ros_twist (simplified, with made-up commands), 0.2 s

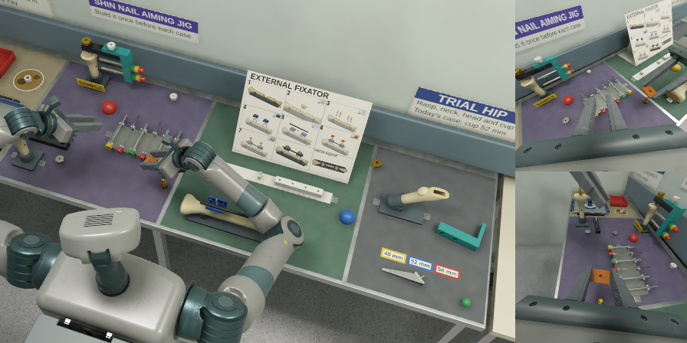R 564 169 149, 18 74 -65, 97 -24 0, 43. L 585 352 233, 68 -36 -64, -47 -88 0, 25. Base. Camera -337 -375 1635, 54 12 -83, 29 -95 6

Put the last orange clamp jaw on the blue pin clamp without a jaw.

right_twist: {linear: {x: 0.000, y: 0.000, z: 0.000}, angular: {x: 0.00, y: 0.00, z: 0.00}}
right_gripper: {position: 0.033}
left_twist: {linear: {x: 0.000, y: 0.000, z: 0.000}, angular: {x: 0.00, y: 0.00, z: 0.00}}
left_gripper: {position: 0.025}
cmd_vel: {linear: {x: 0.033, y: -0.242}, angular: {z: 0.00}}
